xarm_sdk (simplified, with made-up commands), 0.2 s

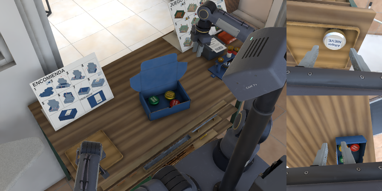R 513 -334 226, 2 11 -99, -97 26 1, 30. L 391 354 60, 34 0 -94, -2 100 0, 70. Base. Camera -222 480 1150, 55 -36 -76, -59 -81 -3
right.set_servo_cartesian([513.1, -334.3, 225.6, 179.7, 6.2, -104.9])
right.set_gripper_position(228)
left.set_servo_cartesian([391.0, 354.4, 60.5, -179.8, 19.9, -178.9])
left.set_gripper_position(539)
base.move(0.0, 0.0, 0.0)

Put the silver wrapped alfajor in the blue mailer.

right.set_servo_cartesian([513.3, -334.0, 225.6, 179.7, 6.2, -104.8])
left.set_servo_cartesian([391.1, 354.2, 37.8, -179.8, 19.9, -178.8])
base.move(0.1, 0.0, 0.0)
